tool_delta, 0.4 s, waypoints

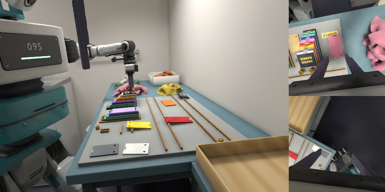R -175 17 306, 0 100 0, -90 0 -44, 128. L -86 237 980, 0 100 0, -6 0 100, 68. Base. Camera 294, -2 26 97, 100 7 0

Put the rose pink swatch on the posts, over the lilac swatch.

R500500500 L502500534500500501500 B500500500
